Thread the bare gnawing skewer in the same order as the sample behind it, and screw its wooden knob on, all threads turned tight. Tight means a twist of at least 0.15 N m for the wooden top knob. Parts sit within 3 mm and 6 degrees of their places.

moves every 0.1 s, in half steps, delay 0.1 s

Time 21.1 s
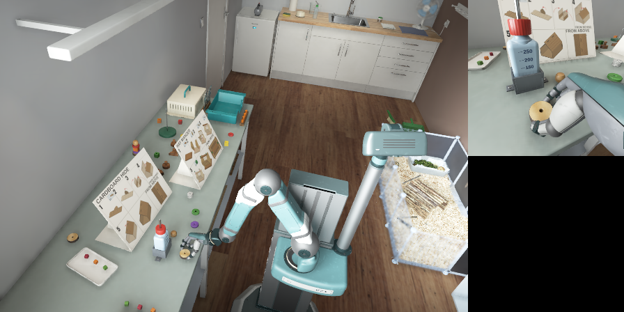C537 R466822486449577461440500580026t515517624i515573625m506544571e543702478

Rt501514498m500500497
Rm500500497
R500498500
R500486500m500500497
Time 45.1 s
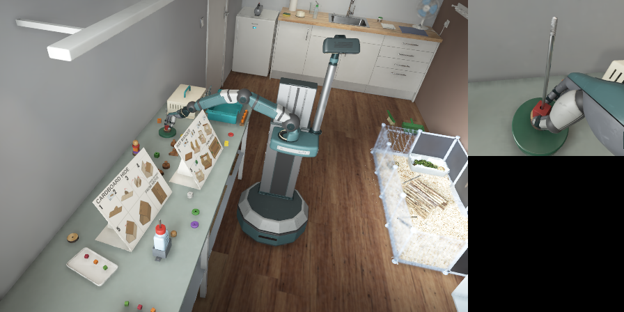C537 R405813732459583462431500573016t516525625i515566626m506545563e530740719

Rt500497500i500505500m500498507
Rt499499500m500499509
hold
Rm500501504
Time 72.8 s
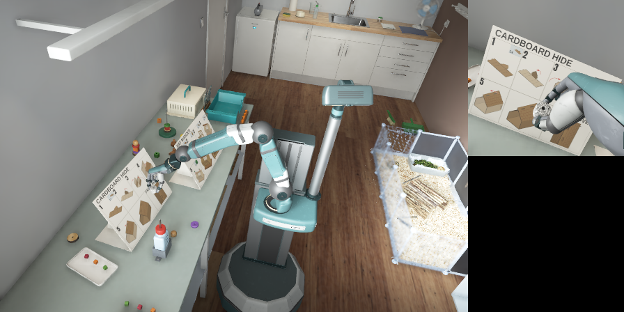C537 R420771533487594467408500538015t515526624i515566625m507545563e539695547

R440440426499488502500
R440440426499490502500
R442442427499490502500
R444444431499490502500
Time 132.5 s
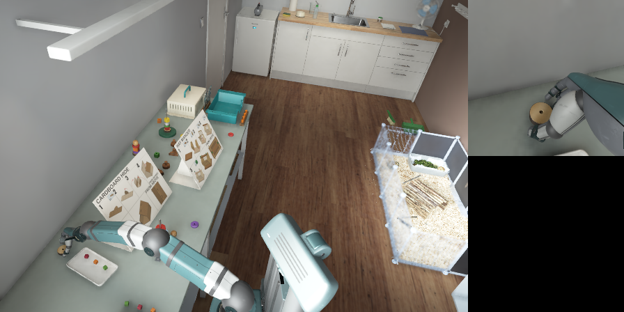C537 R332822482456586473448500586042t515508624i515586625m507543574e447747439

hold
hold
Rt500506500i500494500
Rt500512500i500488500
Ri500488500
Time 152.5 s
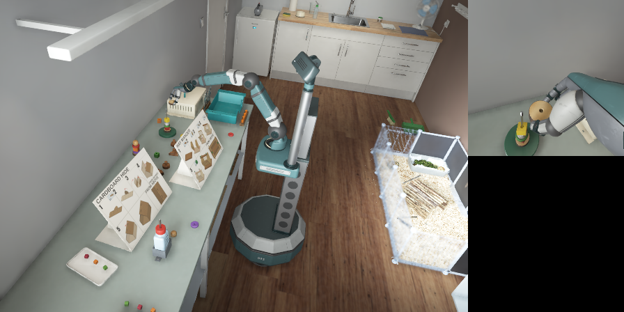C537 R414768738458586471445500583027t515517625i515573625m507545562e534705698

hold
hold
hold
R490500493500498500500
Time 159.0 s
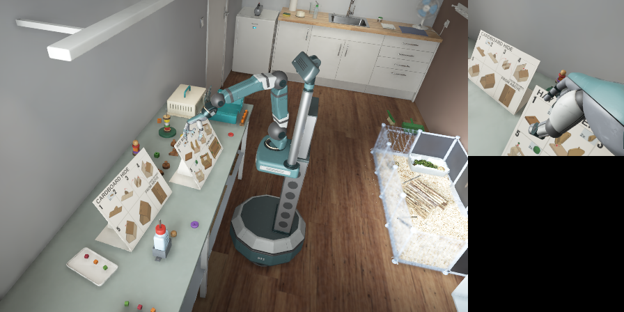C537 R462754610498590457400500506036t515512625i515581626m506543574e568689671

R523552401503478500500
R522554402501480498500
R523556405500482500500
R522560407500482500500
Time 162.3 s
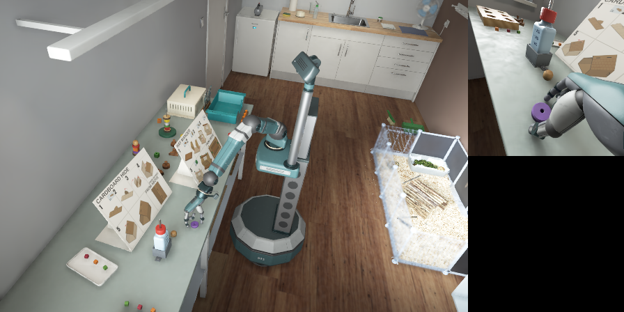C537 R472822530516592465408500460035t515512625i515581626m506543574e536729622

Rt500512500i500488500
Rt500511500
Rt500500499i500498499
Rt500504498i500493498m500500499
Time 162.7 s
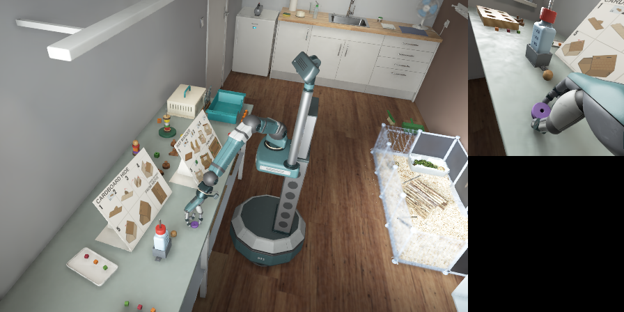C537 R472822530516592464408500460021t515522625i515572626m506543574e536729622

Rt500509497i501488497m500500497
Rt501513497i502487497
Rm500500497
Ri502487497m500500497
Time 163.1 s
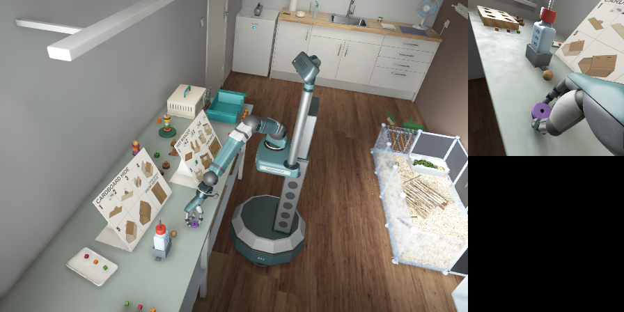C537 R472822530516592465408500460020t515522624i515570625m506544572e536729622

Rm500500497
Rm500500497
hold
R500496500m500500497
R500484500
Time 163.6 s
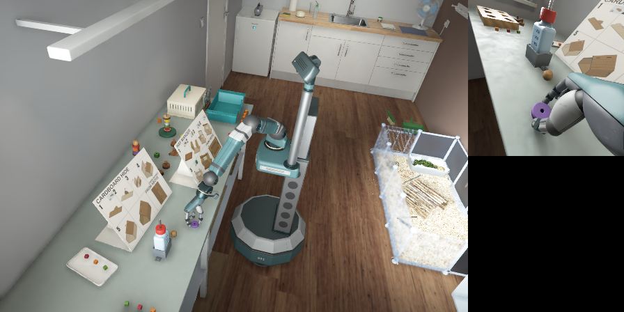C537 R472822530516592465408500460020t515522624i516570625m506544567e536729622

R500468503m500500497
R500450517500502500500
R498434533500504500500
R496424552500506500500m500501498
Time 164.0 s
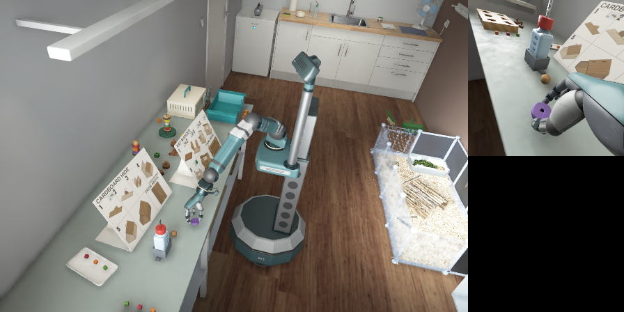C537 R472814532515592464408500461020t515522624i516570625m506544564e539722626

R495418564500506500500
R495418571500508500500
R494422575500508500500
R493426577501510498500
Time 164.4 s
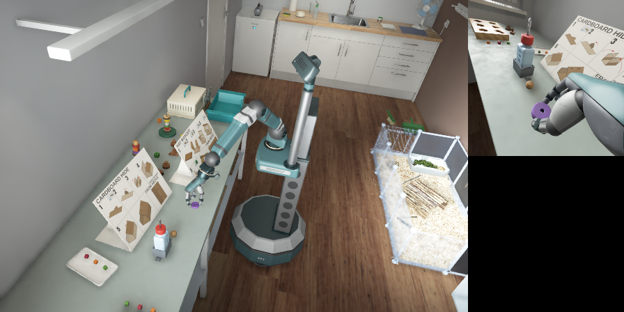C537 R471796546513592463406499466020t515522624i516570625m506545563e544708638

R491428580501510498500
R490430582500510500500
R488430583500512500500
R486432584501512498500
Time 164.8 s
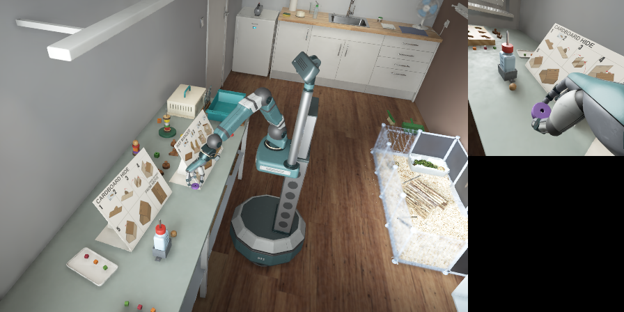C537 R469781564510592462403499474020t515522624i516570625m506545563e552698651

R486436584503512500500
R483438587501514498500
R481440590501516498500
R480444592500516500500
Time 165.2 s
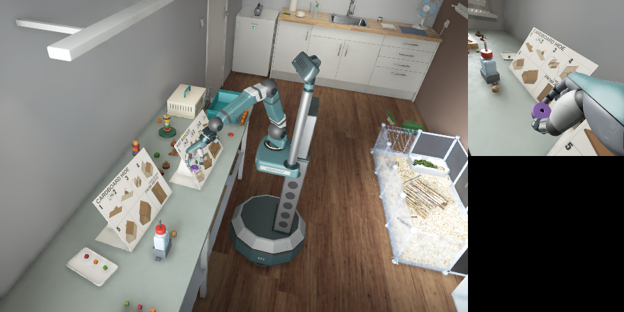C537 R466767582506592461401500485020t515522624i516570625m506545563e559692662

R478448593502516501500
R477450595502516501500
R475454595501518498500
R472460599501520498500
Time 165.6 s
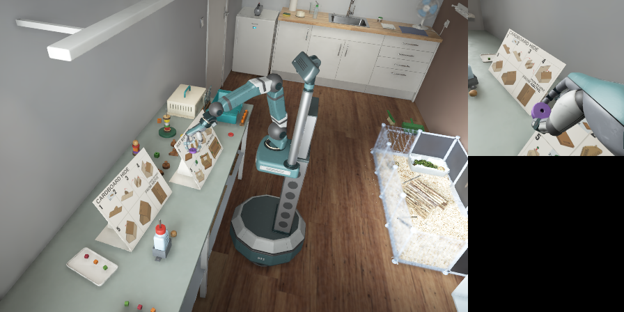C537 R461755602501592461400500497020t515522624i516570625m506545563e566689670

R470464602500520500500
R470470602500520500500
R469474604500522500500
R465480606500522500500
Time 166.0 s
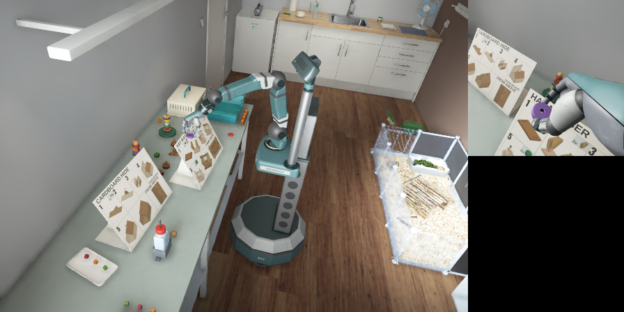C537 R455748623495592461401500513020t515522624i516570625m506545563e569688674

R465484606502522501500
R463490607503522500500
R463496607501522498500
R462502606500522500500
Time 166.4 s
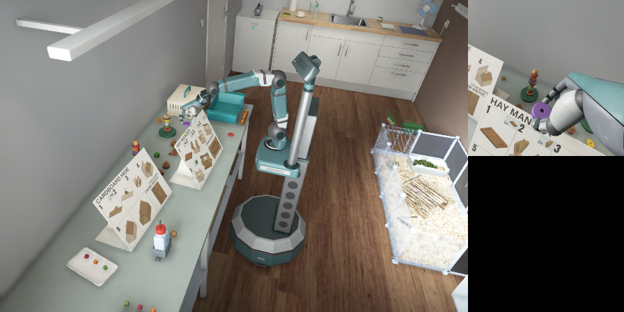C537 R448745645489592462404500529020t515522624i516570625m506545563e568688676

R462504606502522501500
R462508606502520501500
R461514603502520501500
R461516603502520501500
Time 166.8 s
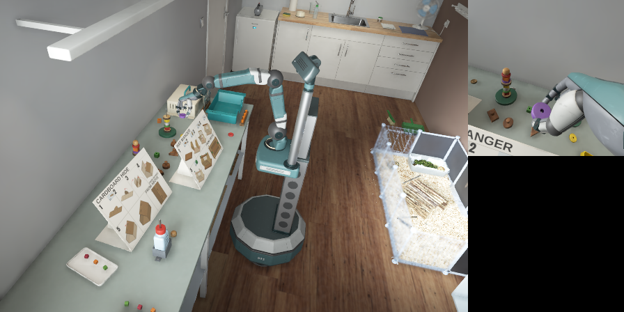C537 R439746667483592465410500544020t515522624i516570625m506545563e563689679

R461518603500520500500
R461522603500518500500
R461526603502518501500t502512498i501487497
R461526600502516501500
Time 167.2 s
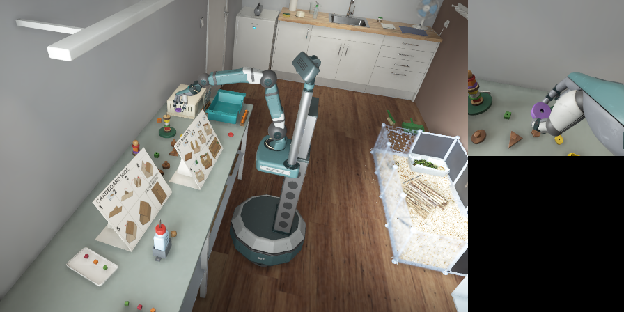C537 R431750689478592468417500556020t515522624i516570625m506545563e554692683

R461528600500516500500
R462530599500516500500
R462532599502516501500
R461534598500514503500
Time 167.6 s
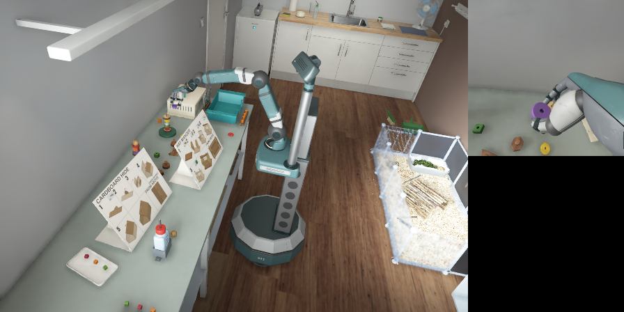C537 R422757710475592470425501566021t516521624i515569625m506545563e543698689

R462536596502514501500
R464538590500512500500
R468536581502510501500
R479532559500508503500
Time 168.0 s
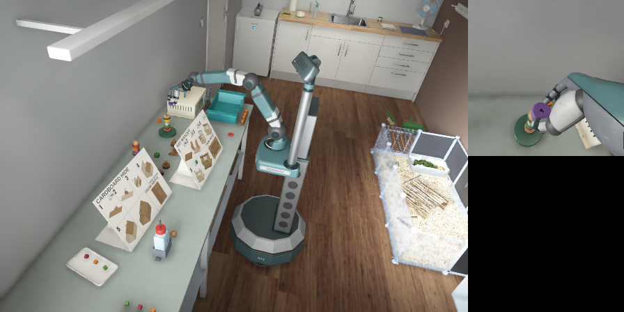C537 R414765730472592473432501573021t516521624i515569625m506545563e532706697

R488526536
R494512518500502500500
hold
R502500501t500513498
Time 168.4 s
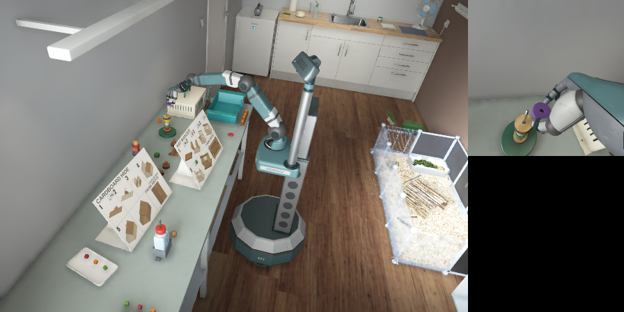C537 R411769737471592474434501575021t516521624i515569625m506545563e529709699

hold
R498500499
R492500494502498501500
R487502488
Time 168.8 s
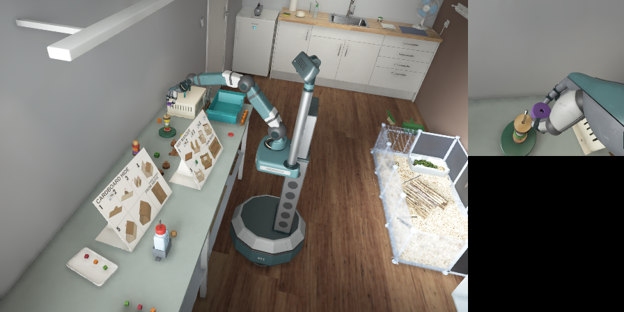C537 R411769736471592474434500575021t516521624i515569625m506545563e529709699

R481504481500496500500
R479506482500496500500
R482510484
R488510489500498500500
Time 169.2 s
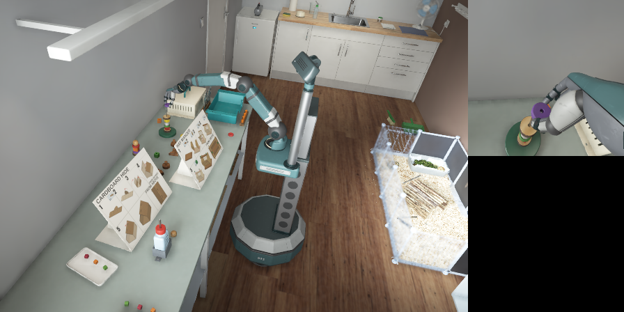C537 R407770733471592474432500573021t516521624i515569625m506545563e526712699

hold
R498502499
Rt499513497
hold
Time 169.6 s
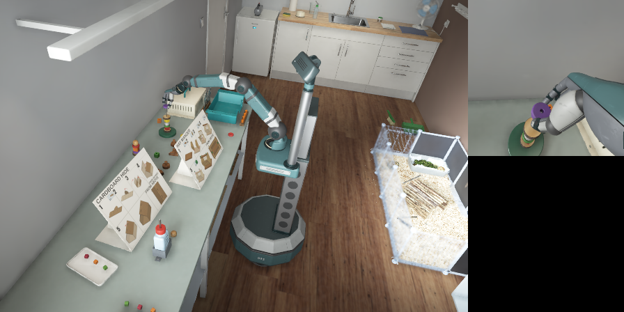C537 R406771732472592473431500572021t516521624i515569625m506545563e526712699

hold
R500504500
R500508500
R500510500
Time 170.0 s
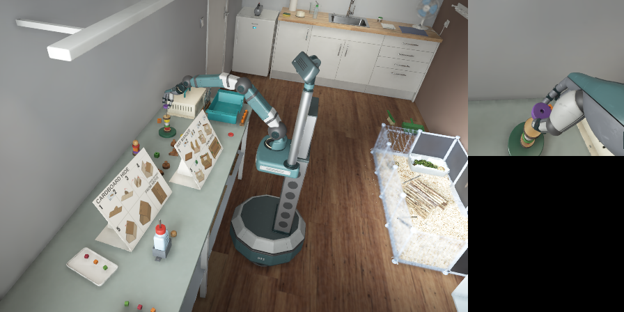C537 R406772732472592473431500572020t514521624i515569625m506545563e525712699

R500508500
R500508500
R500508500
R500506500
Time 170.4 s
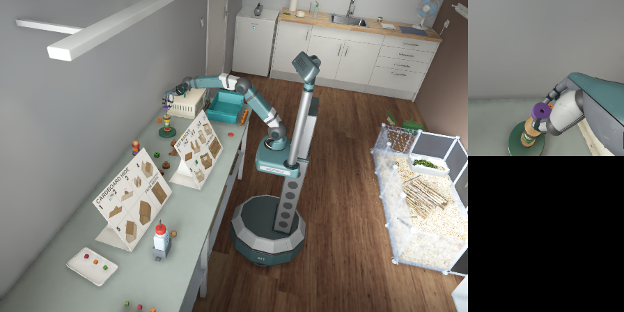C537 R405774732472592473431500572020t514521624i515569625m506545563e525713699

hold
hold
hold
R500512500
R500526500
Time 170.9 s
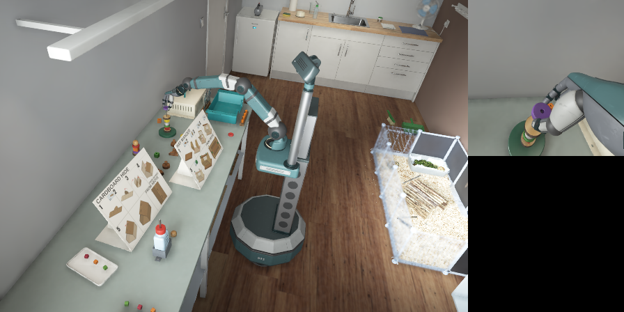C537 R405775732472592473431500572020t514521624i515569625m506545563e525713699

R500540500
R500546500
R502544501
R500534500
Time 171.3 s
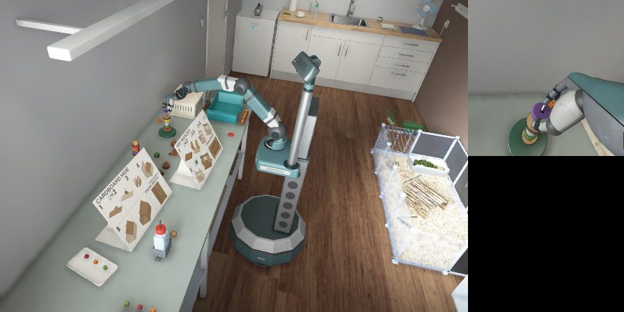C537 R405784732472592473431500572020t514521624i515569625m506545563e523715699

R500522500
R500514500t501509498i501491498
R502506501t500503500i500497500
Rt500499500i500501500
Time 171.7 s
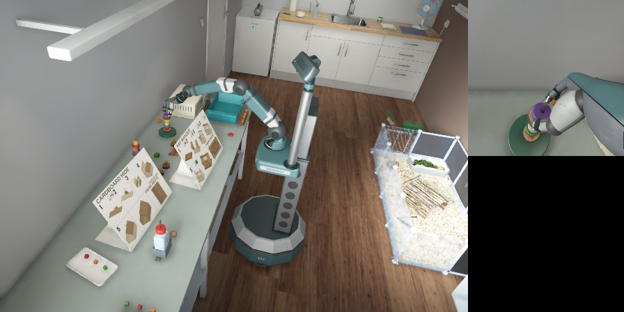C537 R405788732472592473431500572021t515521624i515570625m506545563e523715700

Rt500497500i500503500
R500500500t500495500i500505500
Rt500494500i500508500m500499505
Rt500496500i500506500m500498507
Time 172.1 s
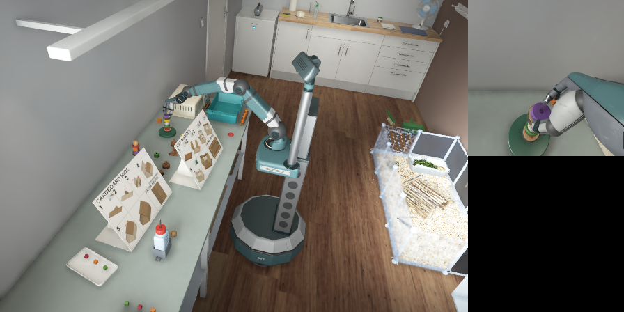C537 R406788732472592473431500572027t515517624i515574625m506545563e523715700

Ri500503500m500499509
Rm500500506
Rt501500500m500501504
hold
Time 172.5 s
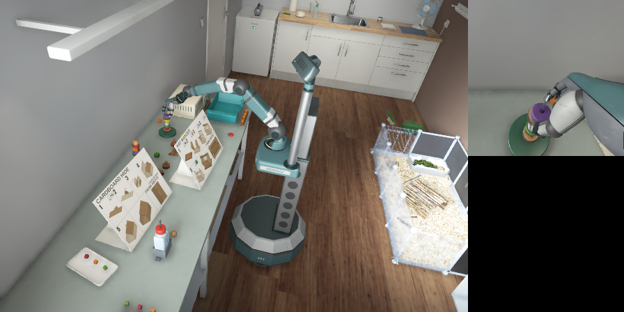C537 R406788732472592473431500572031t514514624i515579625m506543572e523715700

hold
R506488505500502500500m500500501
R515476513
R528460526500506500500
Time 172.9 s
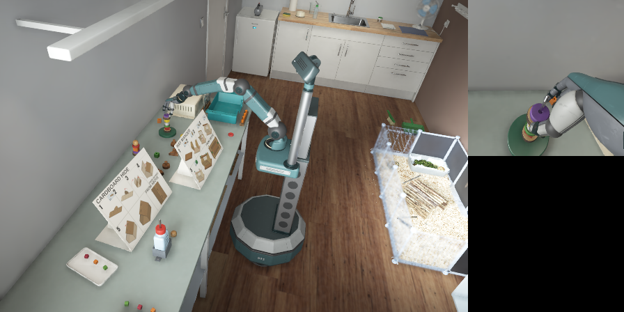C537 R407786733471592474432500573032t515514624i515579625m506544574e524714700

R538452540500508500500
R533464554499510502500
R518488563498514503500
R497524562492518507500
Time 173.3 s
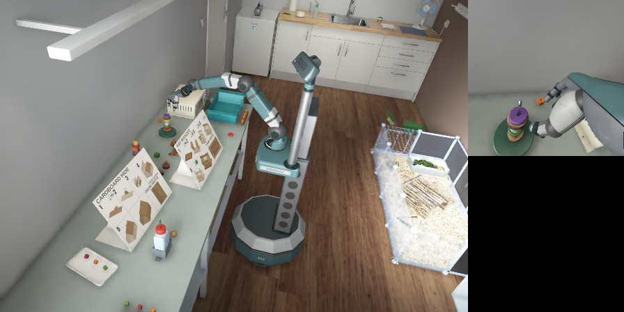C537 R413779744468591475438499578032t515514624i515579625m506544574e529710702

R480550555489522515500
R471558543489524519500
R470558537487522521500
R465560534488522523500
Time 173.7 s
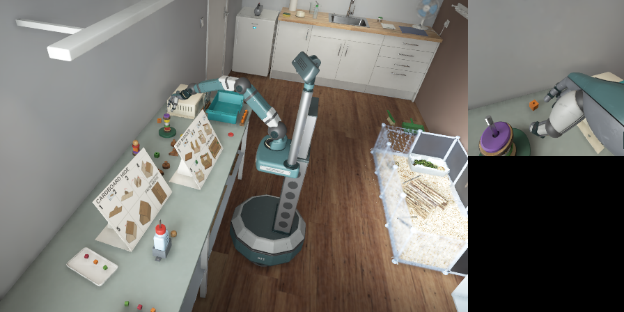C537 R407790754453584474452500588032t515514624i515579625m506544574e523718707

R460564530489520525500
R460568528492514521500
R461566526494510515500
R474552518496506509500
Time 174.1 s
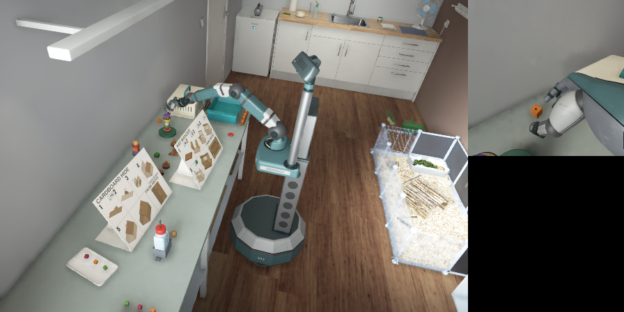C537 R397804760438574475462500593032t515514624i515579625m506544574e516731712

R488536509499502504500
R496516505
hold
hold
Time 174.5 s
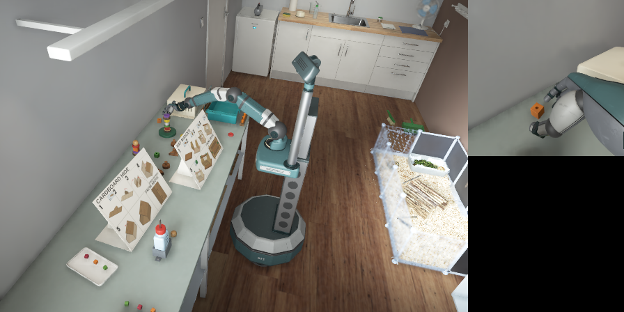C537 R396809761436573475463500593032t515514624i515579625m506544574e514735713

hold
R489504505t500503500i500497500
R475512511t500507499i501493499m500500498
R463524517t500503500i500497500m499500500
R457532521t500499500i500501500m500500501
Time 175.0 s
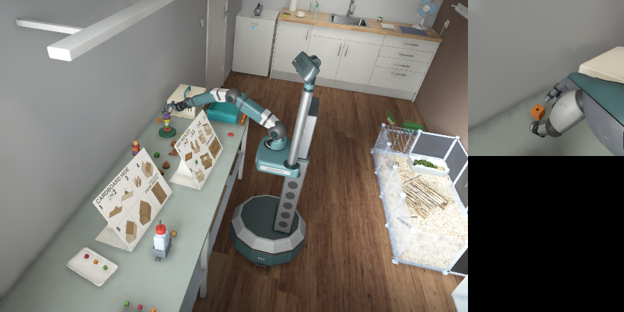C537 R392810763437573475463500593025t515519624i515574625m506544573e511743714

R469540515m500500501
R487542508
R496534505
R499526502
